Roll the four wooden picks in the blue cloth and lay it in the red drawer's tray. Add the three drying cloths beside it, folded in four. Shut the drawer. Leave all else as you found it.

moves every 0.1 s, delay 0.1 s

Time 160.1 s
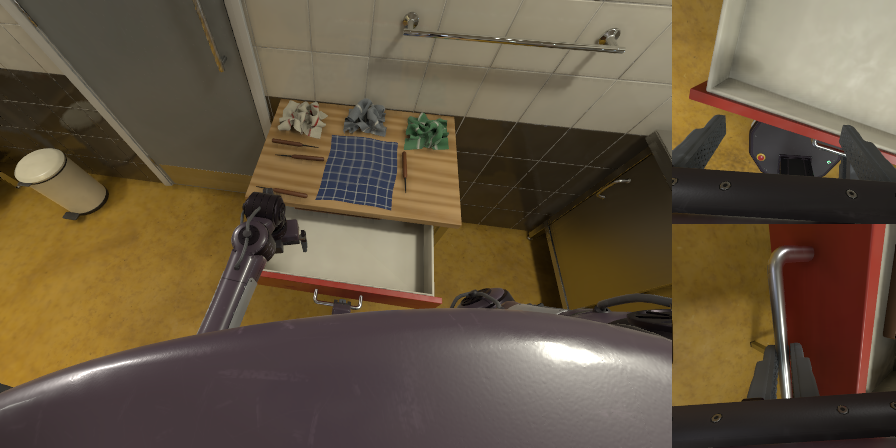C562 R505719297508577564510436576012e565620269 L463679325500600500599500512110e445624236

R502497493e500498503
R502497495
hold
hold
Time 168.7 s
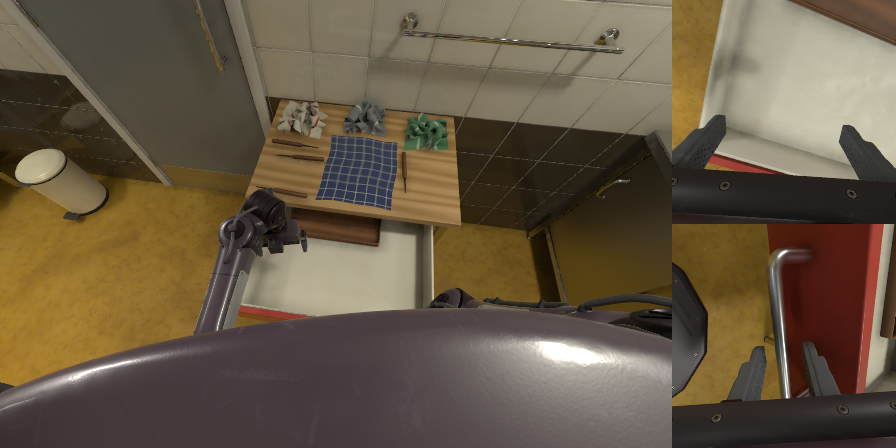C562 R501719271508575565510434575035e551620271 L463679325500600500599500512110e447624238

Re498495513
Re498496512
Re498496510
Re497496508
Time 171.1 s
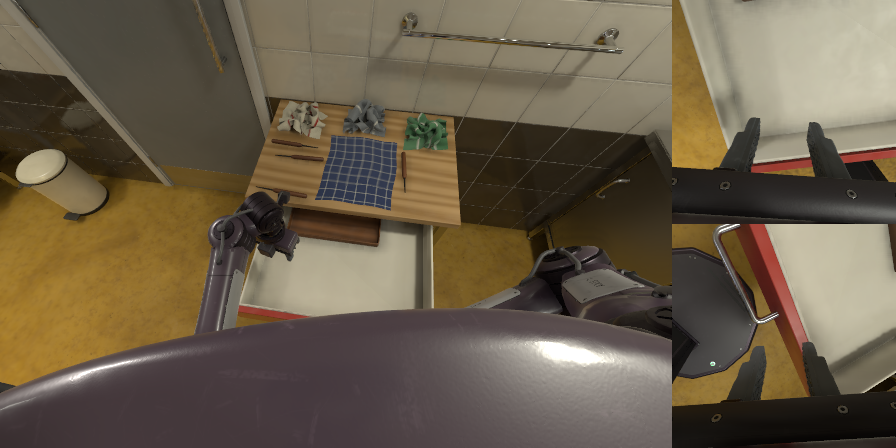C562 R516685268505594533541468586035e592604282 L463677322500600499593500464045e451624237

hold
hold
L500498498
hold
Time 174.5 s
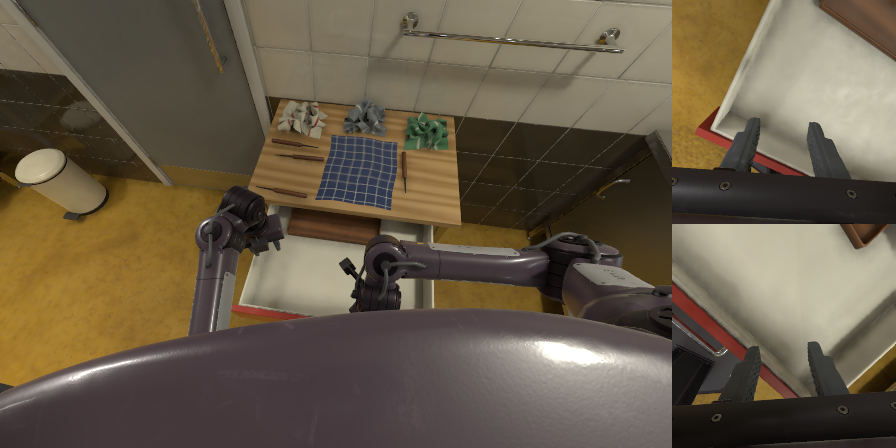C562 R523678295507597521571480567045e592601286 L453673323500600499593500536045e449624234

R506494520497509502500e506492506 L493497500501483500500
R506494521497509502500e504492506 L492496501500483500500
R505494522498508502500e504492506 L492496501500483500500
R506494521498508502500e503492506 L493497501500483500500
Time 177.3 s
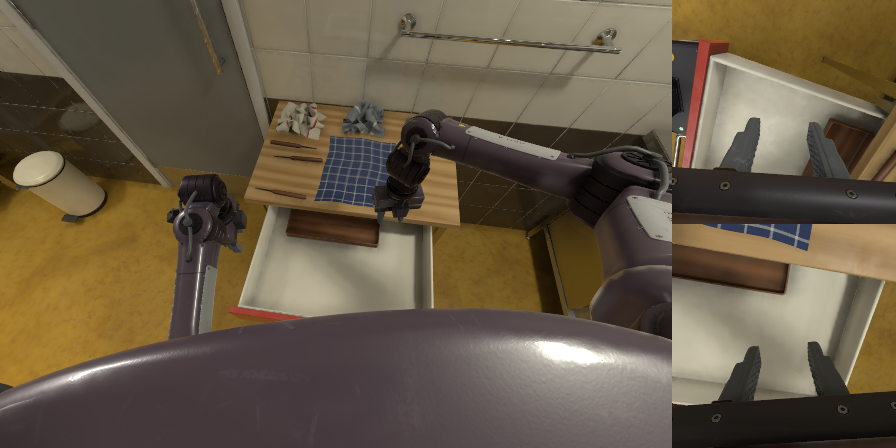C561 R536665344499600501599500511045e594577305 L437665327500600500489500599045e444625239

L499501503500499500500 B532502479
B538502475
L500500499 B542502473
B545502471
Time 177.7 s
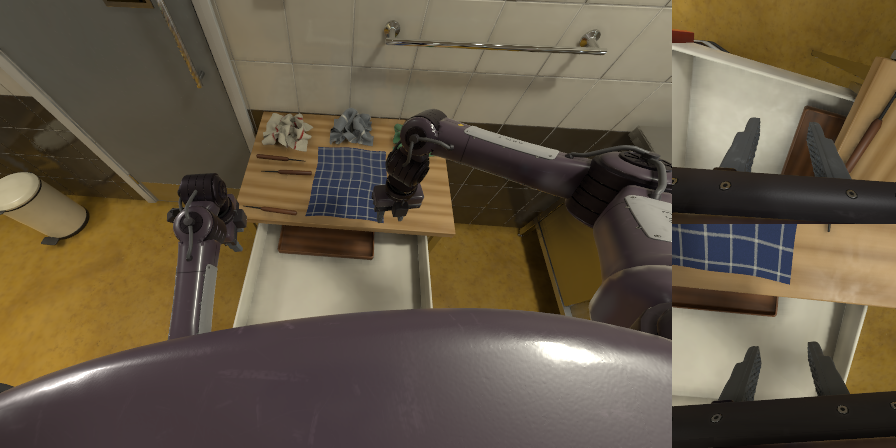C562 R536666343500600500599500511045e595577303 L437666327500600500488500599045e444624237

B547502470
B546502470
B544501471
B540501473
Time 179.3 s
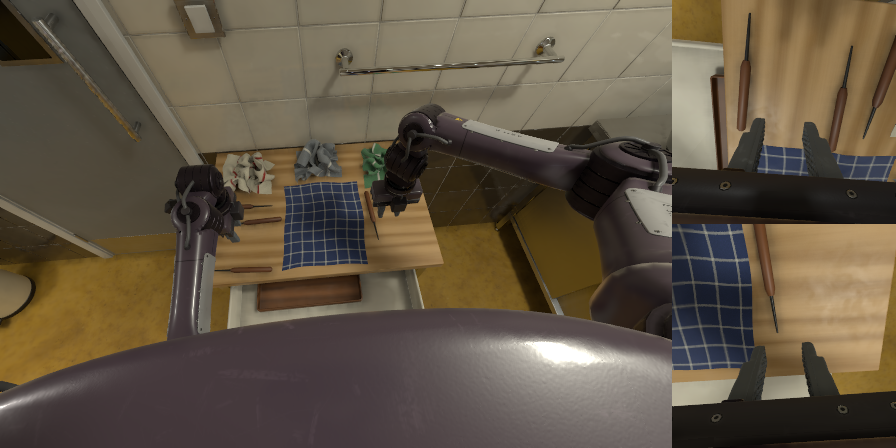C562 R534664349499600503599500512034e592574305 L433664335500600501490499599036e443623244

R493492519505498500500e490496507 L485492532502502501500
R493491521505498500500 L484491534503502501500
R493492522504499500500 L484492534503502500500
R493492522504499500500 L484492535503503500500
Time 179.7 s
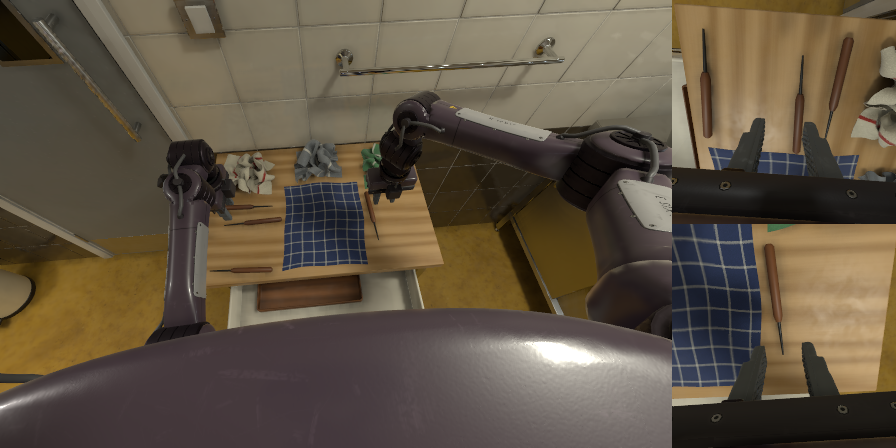C562 R531661359499600510599500515034e588573309 L426661350500600504493496600036e440619259

R493492521504499500500 L484491535503502501500
R493492519504499501500 L485491531502502501500
R494492517504499501500 L487493527502502500500
R496494513503499500500 L490494521502501500500
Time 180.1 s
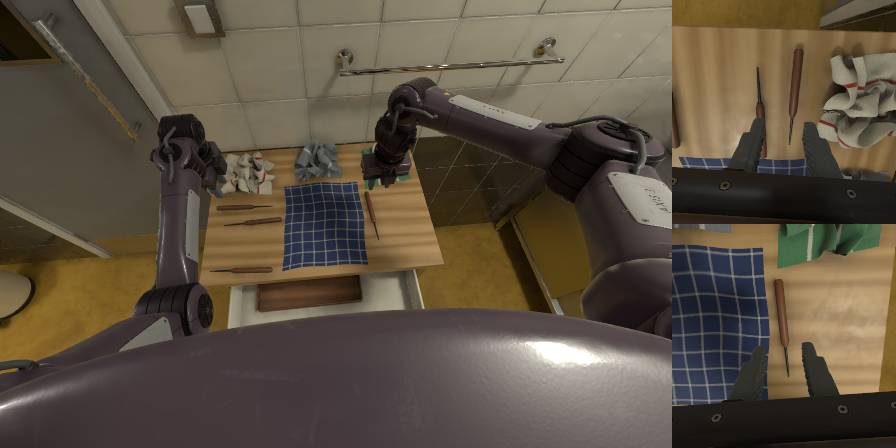C562 R528658367498599515599500516034e585571310 L419658365499600507496493600036e437612271

R497496508502499500500 L494495514
R498497503 L497497506
R500498500501500500500
L500499499501501500500
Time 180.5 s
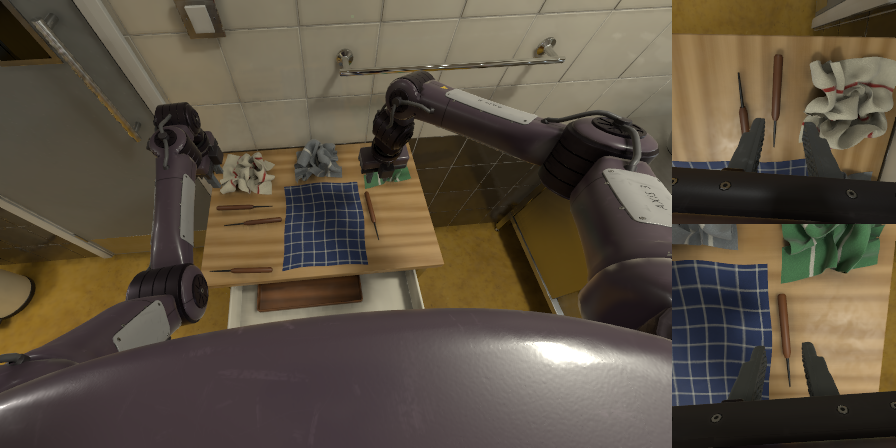C562 R527657370498598517599499517034e584571311 L417657369499600508496492600036e436610275

hold
hold
hold
R500504499e496503502 L500503498e499503503
R500510498e496510502 L500510498e499509503
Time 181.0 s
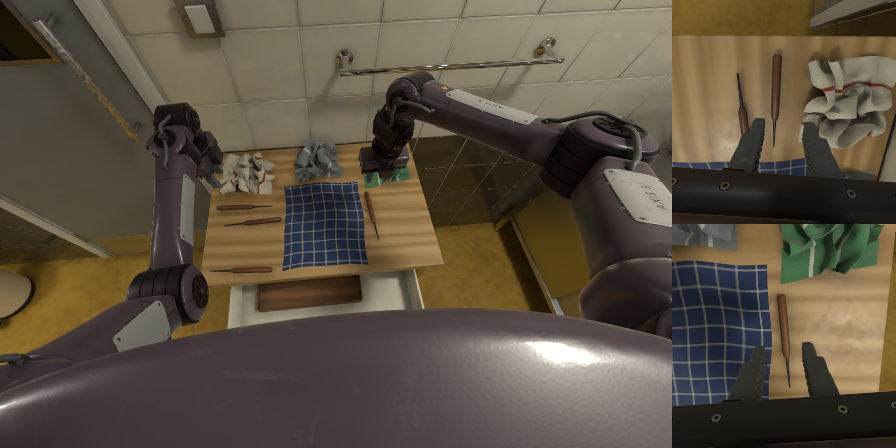C562 R527657370498598517599499517034e583571311 L417657369499600509497491600036e436610275

R500516498e496517501 L500517498e499515503
R500522499e496521501 L500522499e499517503
R500524499e495523501 L500524499e499518503
R500522499e496522501 L500522499e499518503
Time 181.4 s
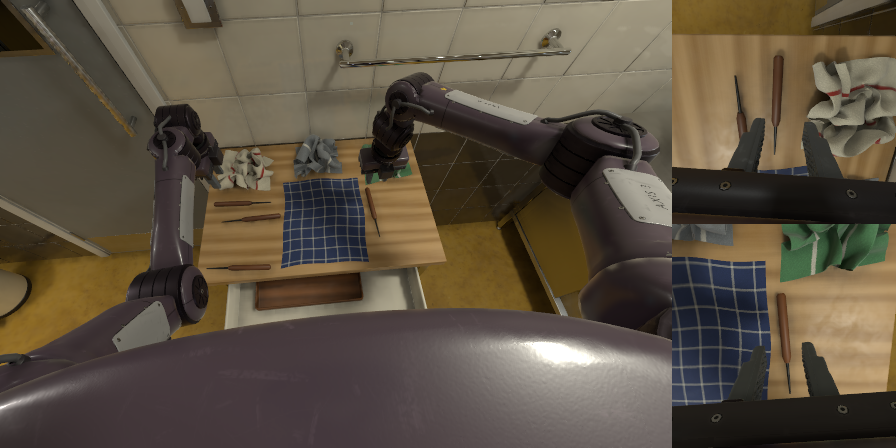C562 R527658370498598517599499517034e583572311 L417658369499600509497491600036e436611275

R500519499e497521501 L500519499e499518503
R500519499e497521501 L500519498e499518503
R500519498e496521501 L500519499e499518503
R500519498e497521501 L500519499e499518504
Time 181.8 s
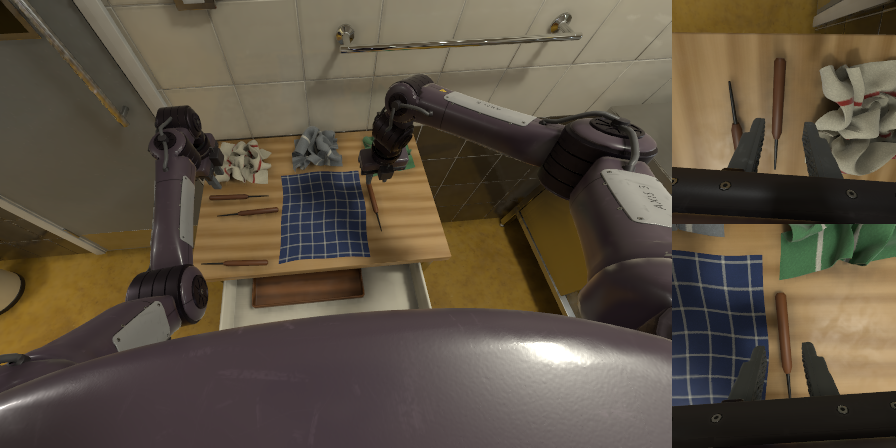C562 R527659370498598517599499517034e583572311 L417659369499600509497491600036e436611275

R501519499e497521501 L500519499e500518503
R501519499e496520501 L500519499e500518503
R500515499e497518502 L501515499e499518503
R500507499e497513502 L501507499e499513504
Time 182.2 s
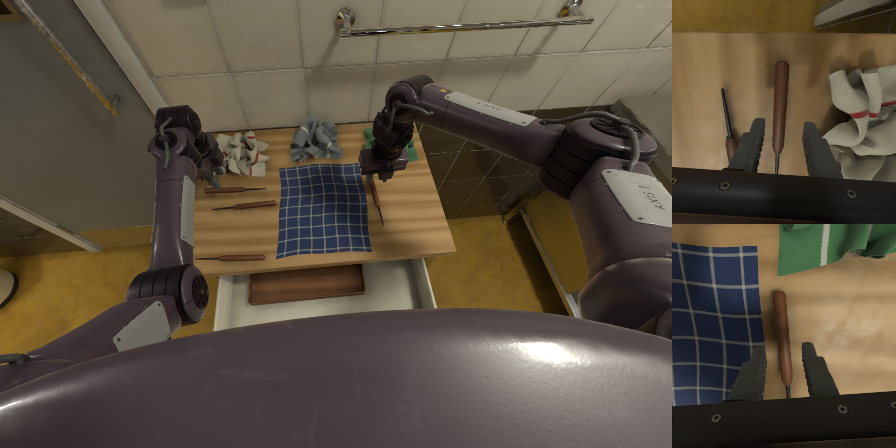C562 R527658370498598517599499517034e583572311 L417658369499600509497491600036e436611275

hold
L500499498
L500500498
hold
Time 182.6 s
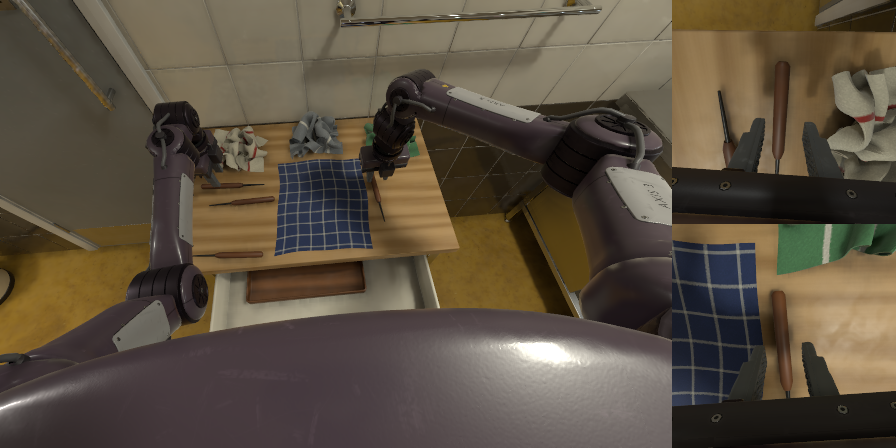C562 R527656370498598518599499517034e584570311 L417656369499600509497491600036e436610275

hold
R499504499 L500504499500499500500
R499509499 L501508498
R500512499 L501512498500499500500
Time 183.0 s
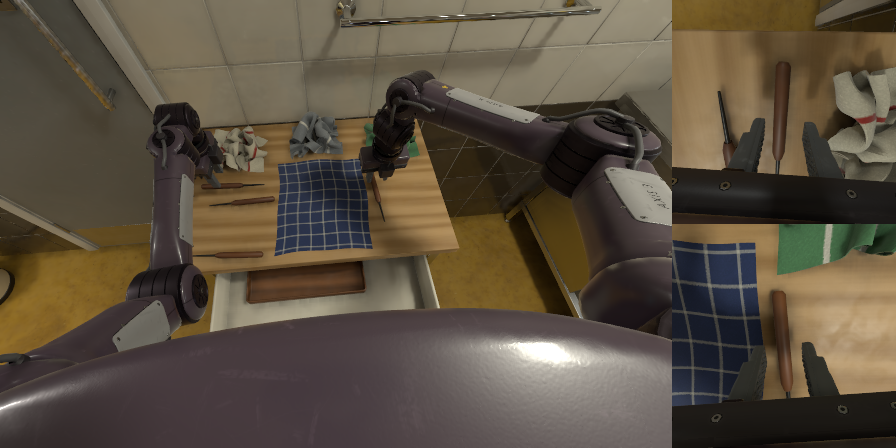C562 R527658370498598517599499517034e583571311 L417658369499600509496491600036e436610275

R500514499 L501514499500498500500
R499513498 L501513498
R500509499500499500500 L501509498
R500504499 L501505498
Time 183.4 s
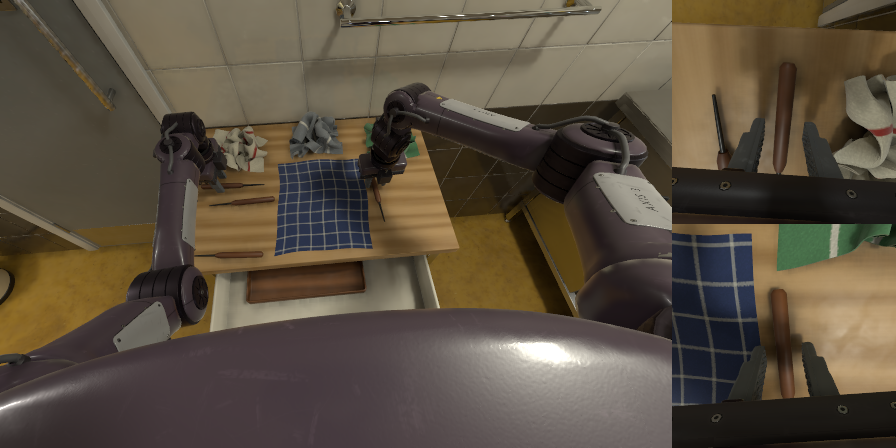C562 R527664370498598517598499517034e582574311 L418664369499600508495492600036e436610274

R500501498
hold
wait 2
R500500499
L500500499
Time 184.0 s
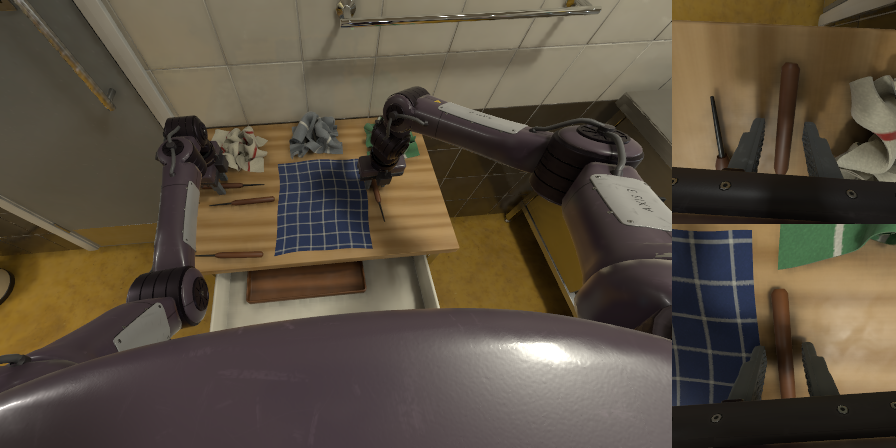C562 R527664370498598517598499518034e582574311 L418665369499600508495492600036e436610274

R500501499 L500501499
R501502499 L500502499
R501503499 L500502499
R500503499500501499500 L500502499
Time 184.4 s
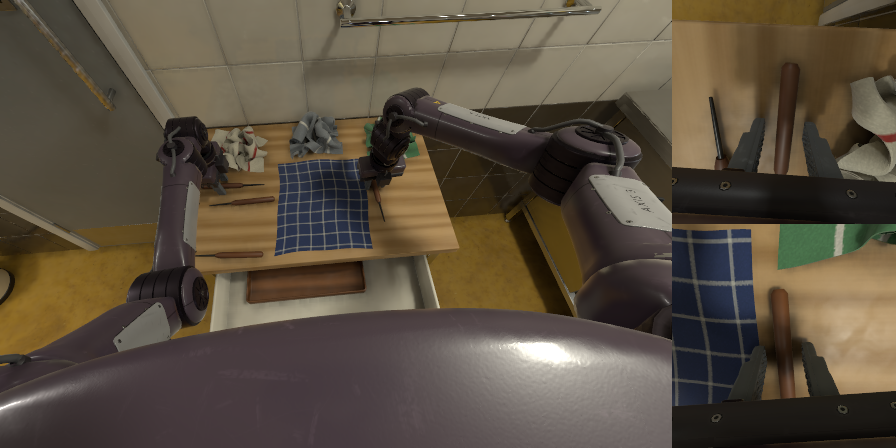C562 R527666370498598517598499518034e581574311 L418666369499600508495492600036e436610274

R500502499 L500503499
R500502499500500500500 L500504499
R500504499 L500505499
R500500499 L500500499
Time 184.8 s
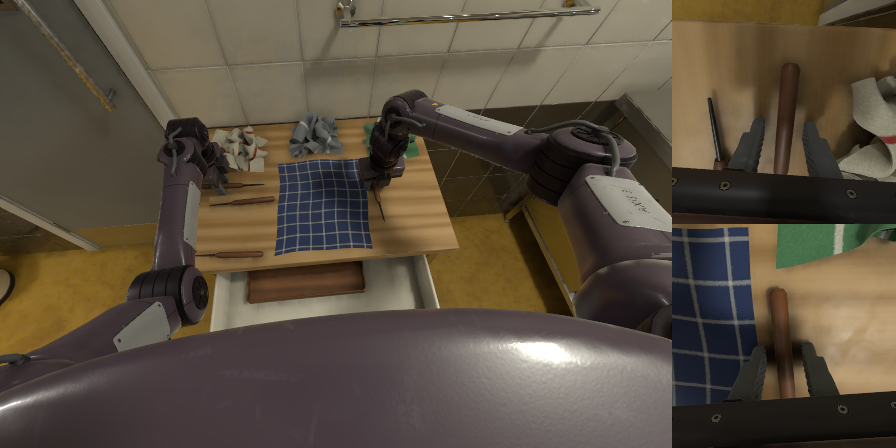C562 R527666371498598517599499517034e580575312 L418666370499600508495491599036e436610276

hold
hold
hold
hold
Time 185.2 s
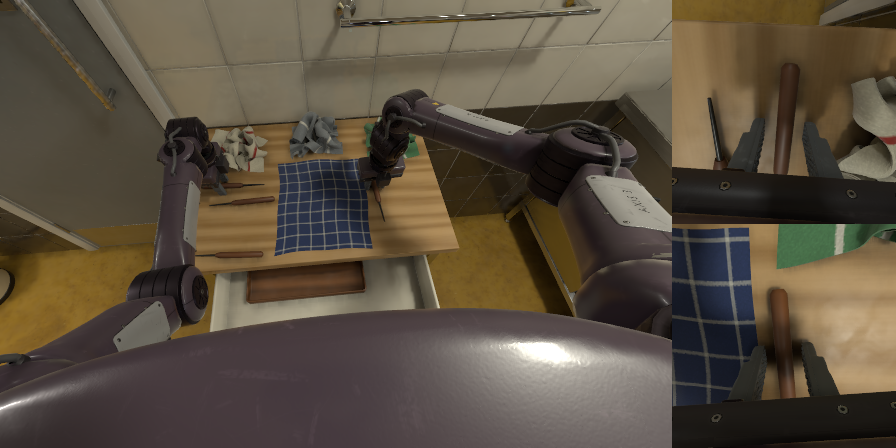C562 R527666371498599517598499517034e581575311 L418666369499600508495492600036e436610275

hold
R500500499500500500466 L500500499501500500464
R500499498 L500499499
hold
hold
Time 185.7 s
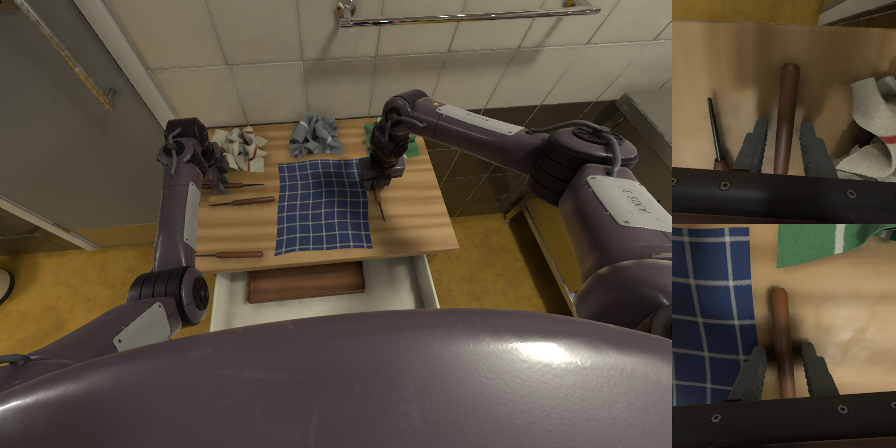C562 R527666370498599517599499517034e581575311 L418666369499600509495491599016e436610274

hold
R501499499
hold
hold
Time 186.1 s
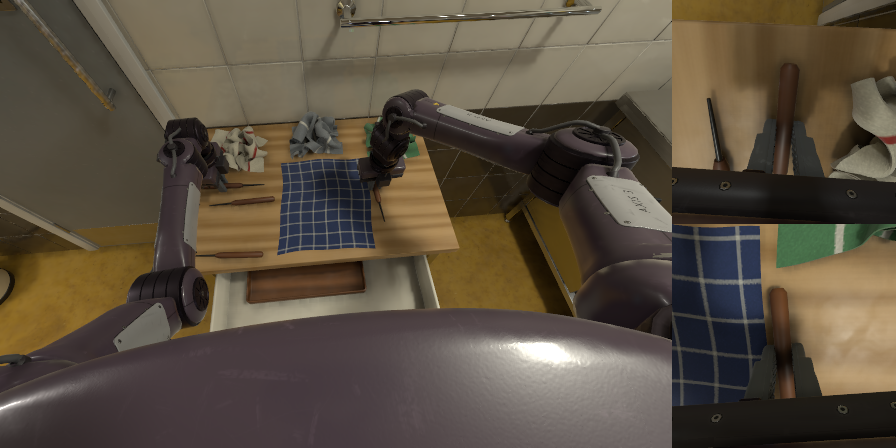C562 R527666370498599517598499517015e581575311 L418666369499600509495491599014e436610274

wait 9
R500493499 L500494499e495496504
R500487499 L500488499
R500480498501499500500 L500481498500499500500
R501477497501497499500 L503478498
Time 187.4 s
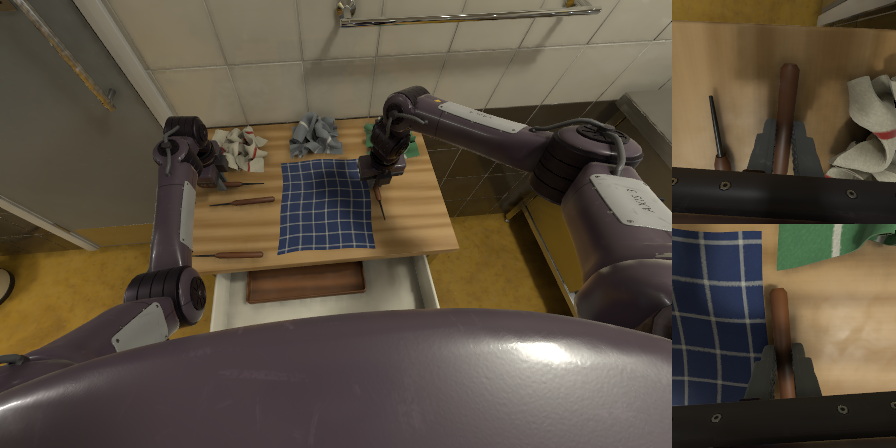C562 R527663370498599517598499518015e583573311 L418663369499600509495491599014e436610274

R502481498501491499500 L511479499
R503487498501486499500 L520483500
R504493496501484499500 L527491500
R504496497502483499500 L529497500500499500500
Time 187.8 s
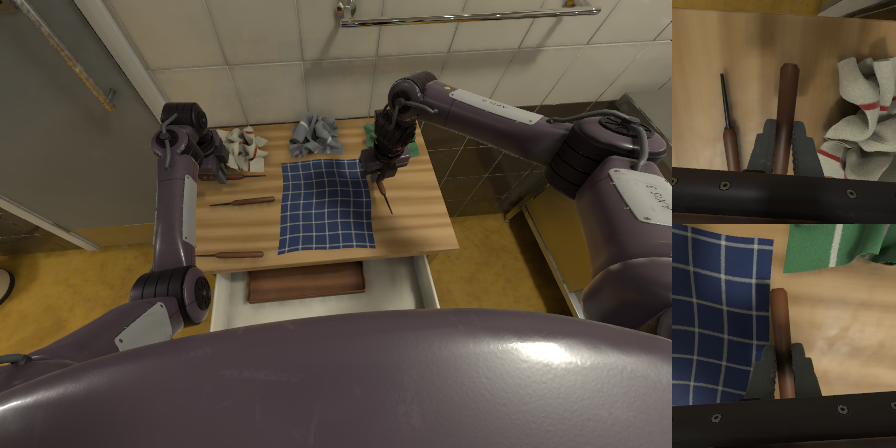C562 R528655370497598519594497533015e587570310 L424655369499600509494491599014e438610275

R504497497502483499500 L530499500
R504496497502483498500 L530499500500499500500
R503497497502483498500 L529500500
R503497497502483499500 L530500500
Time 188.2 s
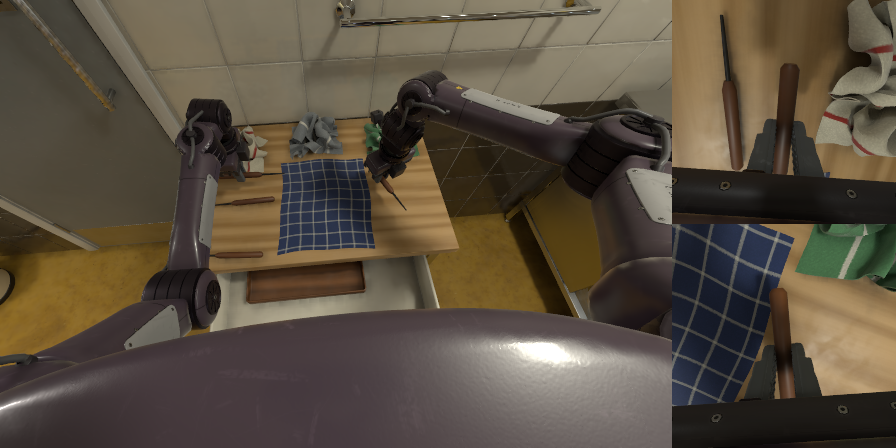C562 R530654369494598520584494554015e589568309 L436655370498600509492491599014e441611274

R503497497502483499500 L530499500500499500500
R503496496501483499500e505493499 L529499500
R504496496501483499500e504492500 L529499500500499499500
R503496496502483498500 L529499501
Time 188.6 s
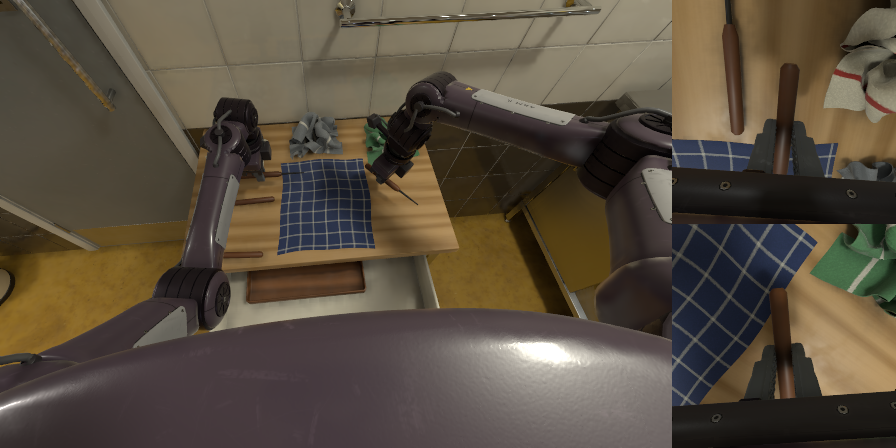C562 R531653368490597520564491576015e594565308 L451655370498600508491492599014e446610276

R503497497502483498500 L530499500
R502497497502483499500 L530499500501499500500
R503497496502483499500 L529500500
R504496496502483499500 L529499500500499500500
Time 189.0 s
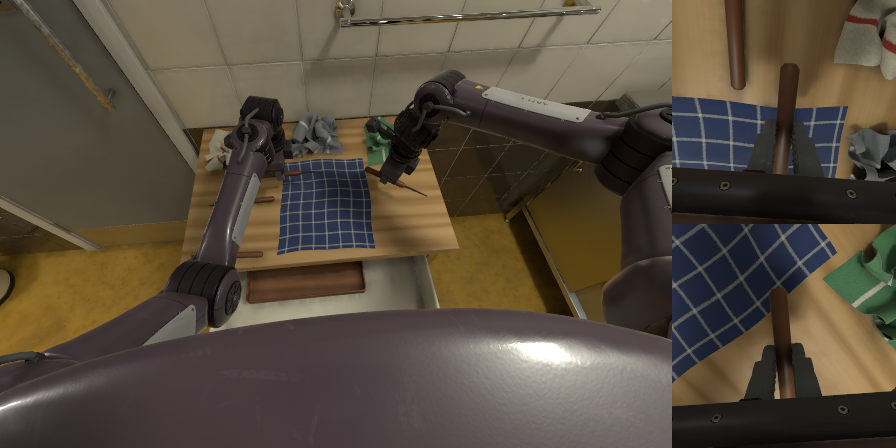C562 R533652367487597520542487590015e597563306 L465655371498600509490491599014e451608277

R503496496502483499500 L529499500
R503497497502483498500 L529500500500499499500
R502497497502483498500 L526505499
R502496496501484498500 L523509499
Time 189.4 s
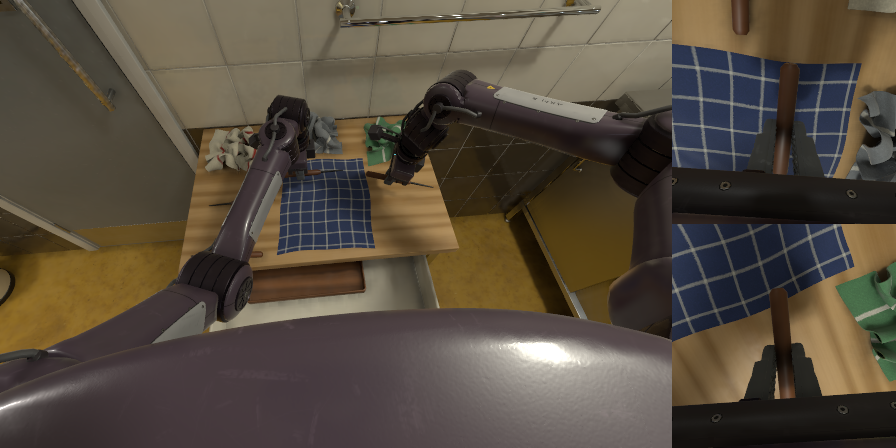C562 R534651366483597519516484597015e599562305 L478655372499600508488492599014e456606280

R503497496501485499500 L514515499501500500500
R503497497502486499500 L505520499e500495505
R501497497501489499500 L500518499e498496505
R500497497501493499500 L498512499
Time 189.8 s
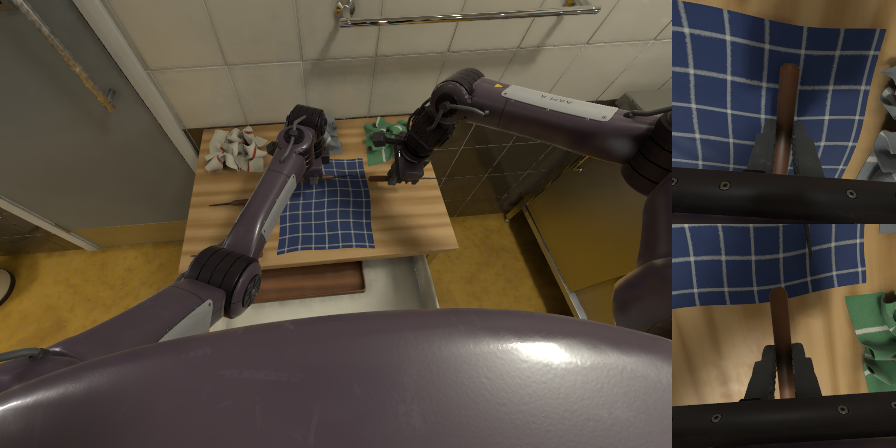C562 R536650365481597517493482598015e600560304 L483663372498600509488491599014e456605281

R500499498501496500500 L499506498
R500499499500499500500
hold
hold
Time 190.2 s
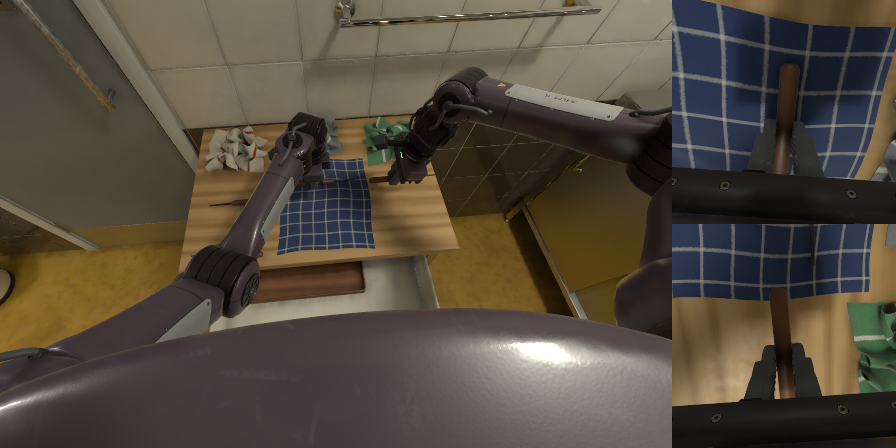C562 R536650365481597516488481598015e600560304 L483666372499600509488491599014e457605280

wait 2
L498499499
R498499498 L498498499
L498498499
hold
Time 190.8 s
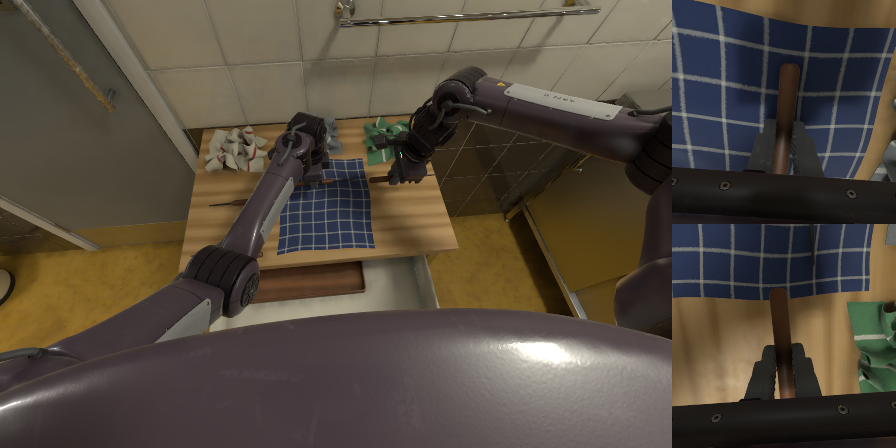C562 R536650364481597516489482598015e600560304 L483666372499600509488491599014e457605280

hold
hold
L499499499500499500511
hold
L500499498500500500500
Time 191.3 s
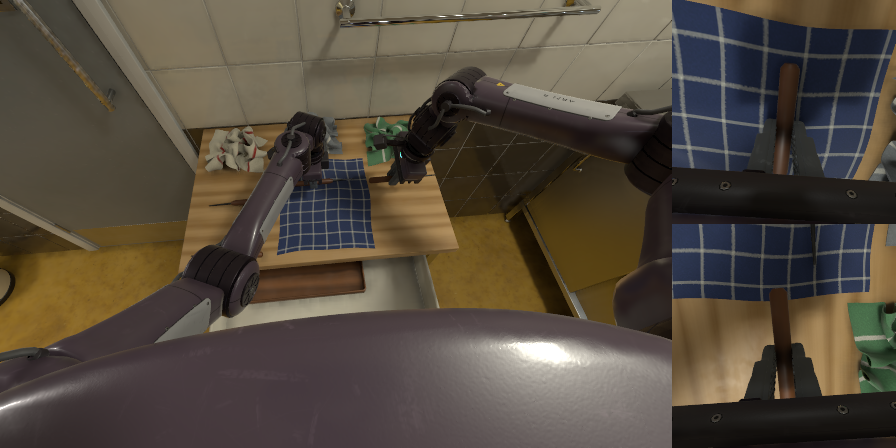C562 R536650364481597516489482598015e600560304 L483666373498600509487491599014e457605281

hold
hold
hold
hold
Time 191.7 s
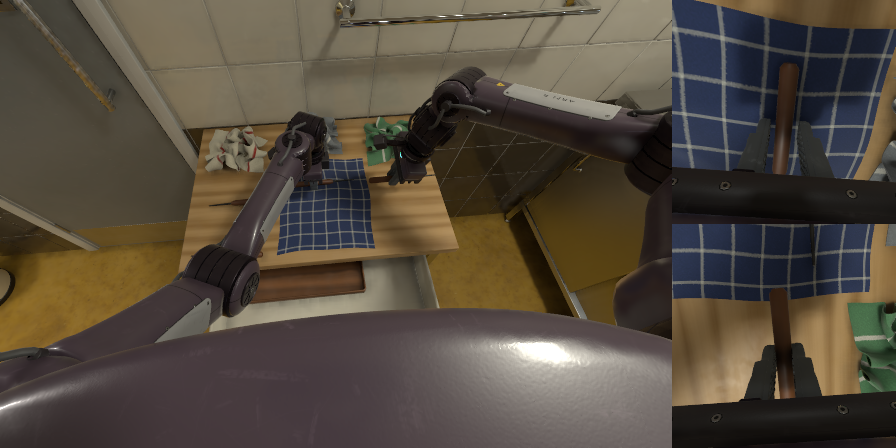C562 R536650364481597516489482598015e600560304 L483665372498600509488491599025e457605280

hold
R494499499 L499494499
R487500499 L498488498
R480500499 L497482497
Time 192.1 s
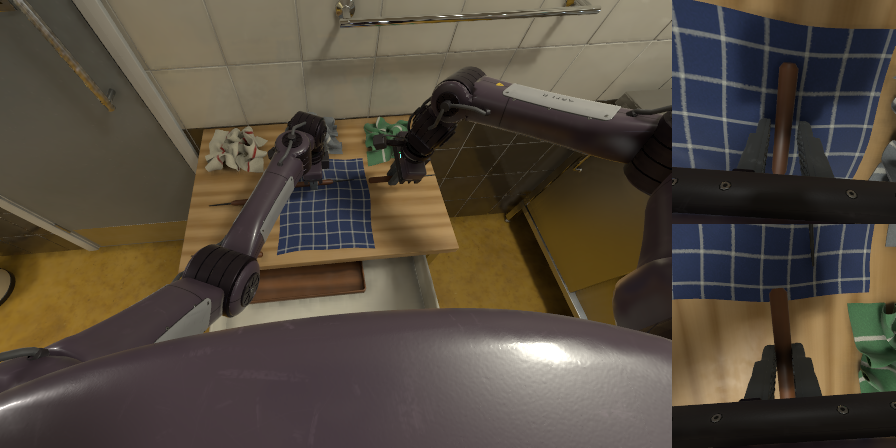C562 R534650364481597516489482598015e599561305 L483664372498600509488491599025e456605280

R474500499e482501512 L494479496
R470501499e479501513 L486482493500501499500
R468501499e478503512 L477489490
R466501498e474505513 L472494489
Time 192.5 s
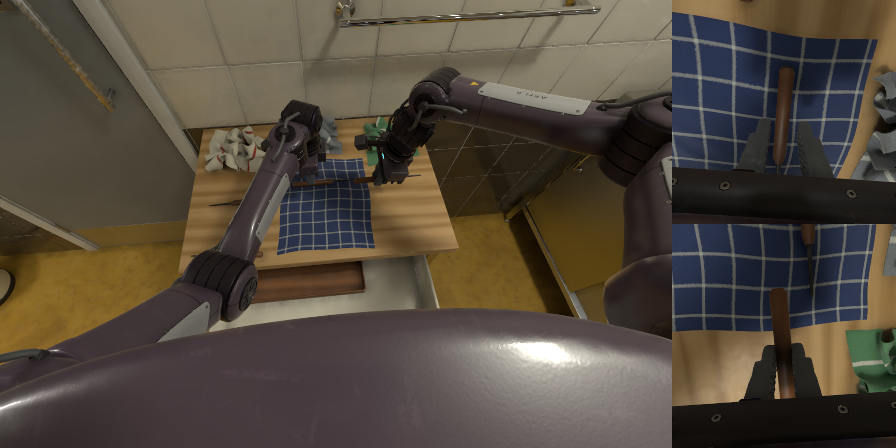C562 R523651364481597516489482598015e590561310 L478656370499600509488491599025e454608277

R466501498e473506512 L471496488
R467502498e473504511 L472498488
R467502499 L472498488
R467501499 L471498489
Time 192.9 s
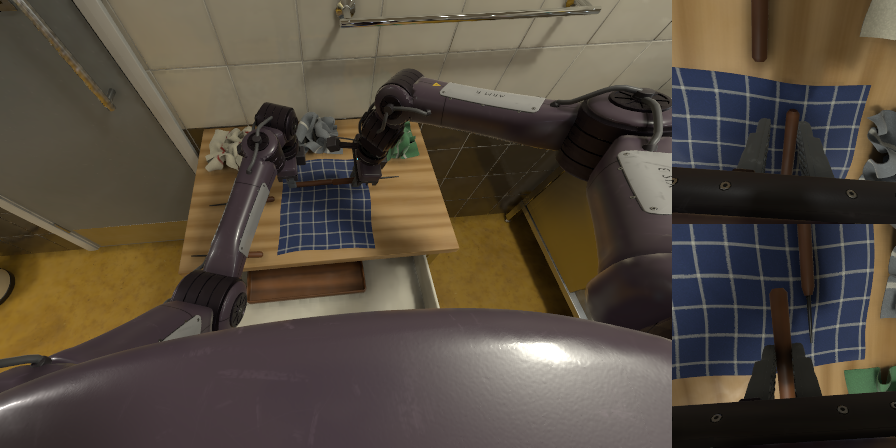C562 R508652364481597516488482598015e579563315 L467655366499600509489491599025e450613271

R467501499 L471498489
R467501499 L472498488
R467502499 L472497488
R469506498 L472497489
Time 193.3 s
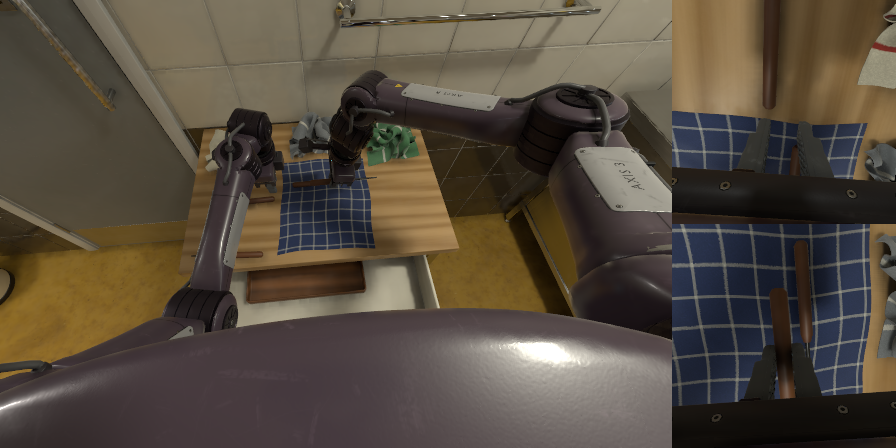C562 R493653364481597516489482598015e567565317 L454654361500600509488491599025e447616266

R474512498 L473500489
R485519499 L478505490
R495522499 L484511492
R500519499 L491512496
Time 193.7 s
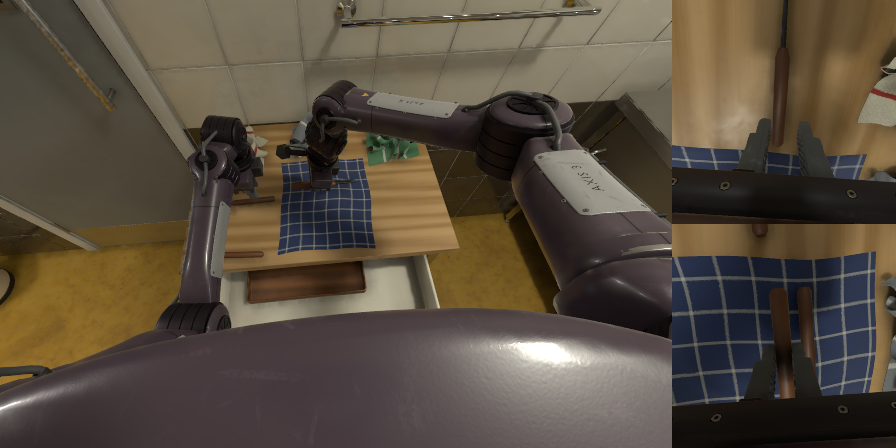C562 R484660364481597516488482598015e558569317 L443656357500600509488491599025e445618262

R501514499 L498511498
R501507499 L501506499
hold
hold
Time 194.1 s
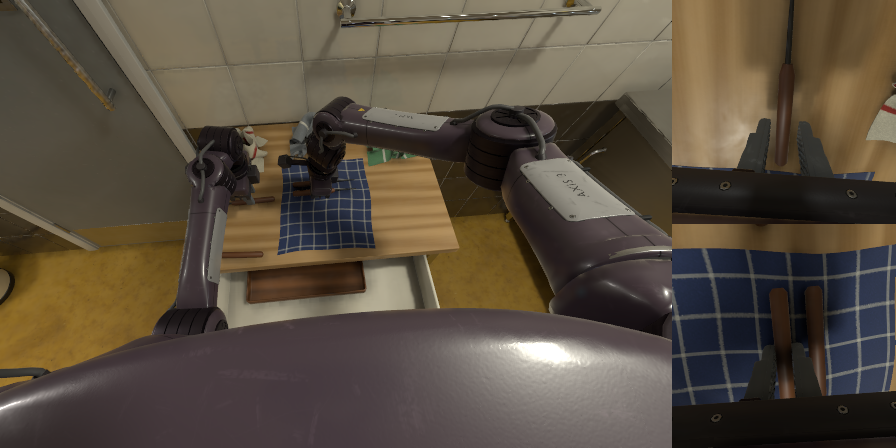C562 R484665364481597516488482598015e557571317 L442660356499600509488491599025e444618261

hold
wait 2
R502499500 L502499499
hold
hold
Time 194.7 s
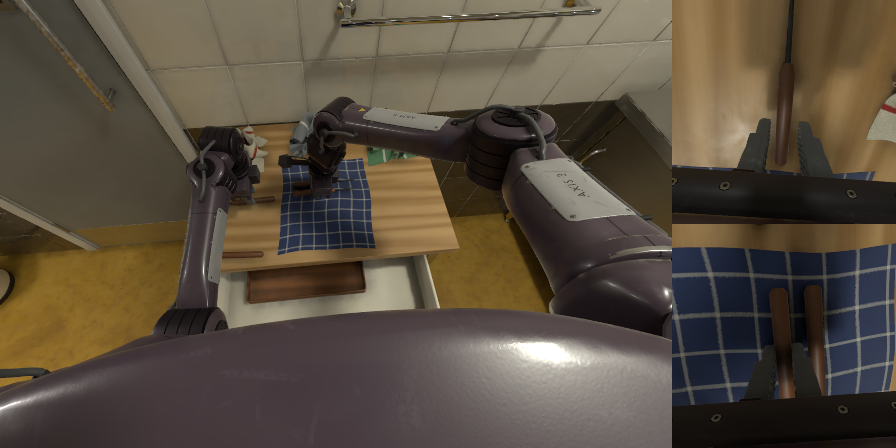C562 R484665364481597516489482598015e557571317 L442660356499600509488491599025e444618261

hold
R500499498500499500510
R500499498500499500507
R501499499
hold
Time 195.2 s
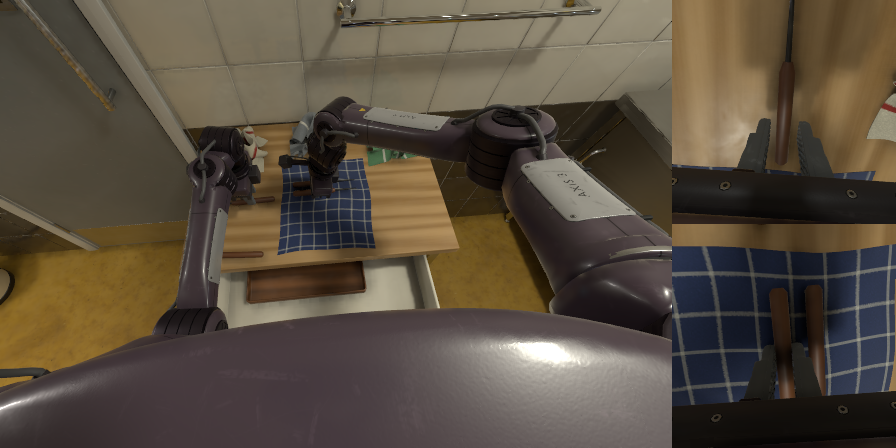C562 R484665364481597516488482598015e557571317 L442660356499600509488491599025e444618261

hold
hold
hold
hold
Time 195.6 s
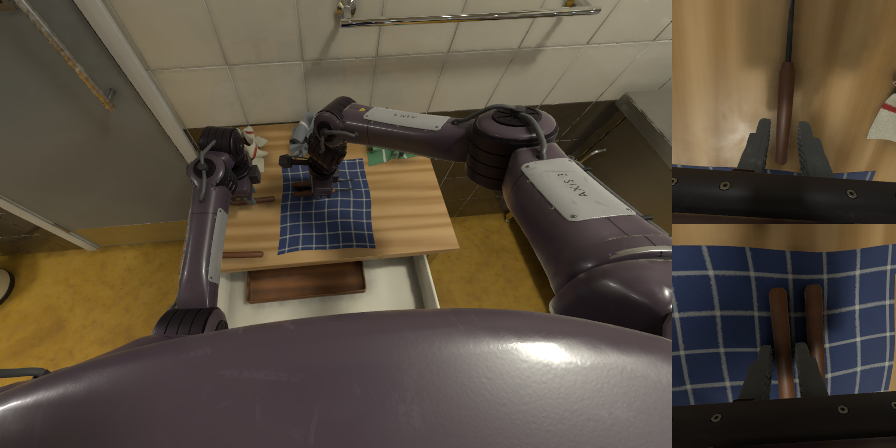C562 R484665364481597516488482598022e557571317 L442660356499600509488491599025e444618261

R502492497
R504484496500501500500 L500500499
R509479497500504501500e513489502 L500501499
R514479497500508502500
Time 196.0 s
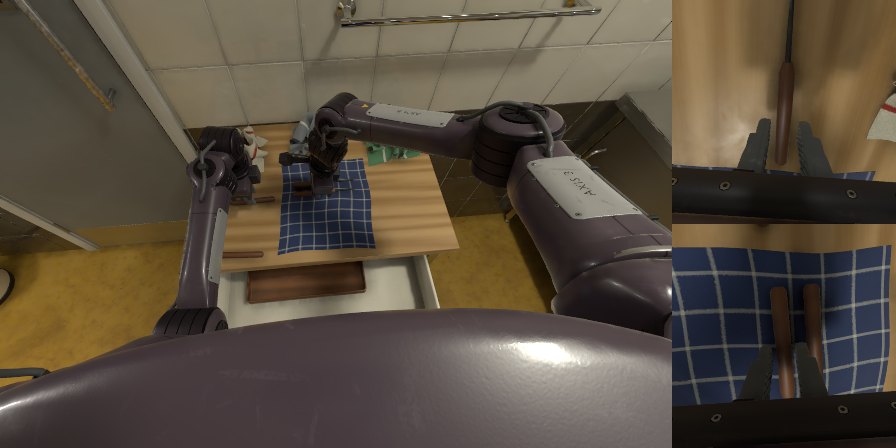C562 R486661363481597516489482598022e562568317 L442660356499600509488491599025e444618261

R518485500499513502500 L501501499
R520493501498516502500 L501501499
R521496502499517502500 L500501499
R521496503499517502500 L500501499
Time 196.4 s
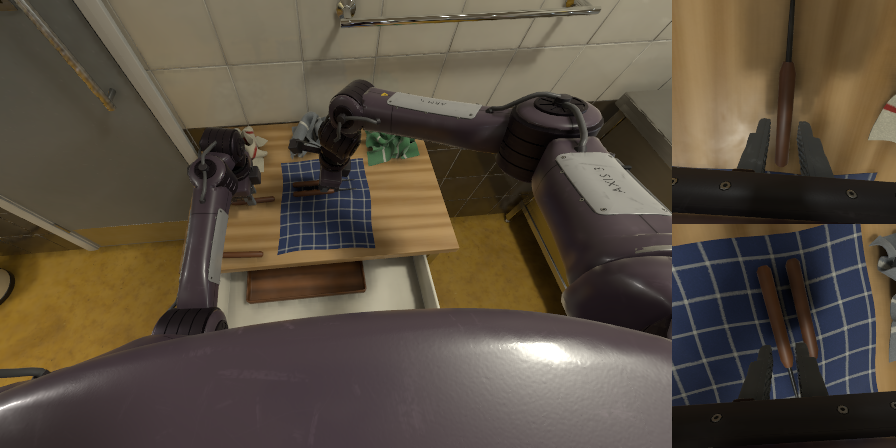C562 R494655364481596519510483598022e570568316 L442661356499600509488491599025e444618261

R521496503499517502500 L500502499
R521495503499517502500
R521496502499517502500 L500501499
R521496502499517502500 L501501499
